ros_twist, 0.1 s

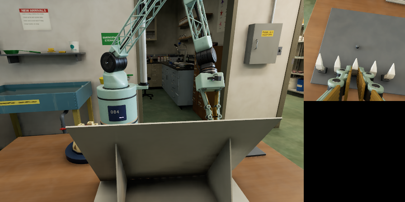R 550 505 52, 43 -1 -90, -2 -100 0, 13. Camera 1265 103 399, -95 12 -29, 14 99 -2

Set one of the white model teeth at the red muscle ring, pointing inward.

twist: {linear: {x: 0.002, y: -0.003, z: 0.035}, angular: {x: 0.00, y: 0.00, z: 0.00}}
gripper: {position: 0.000}
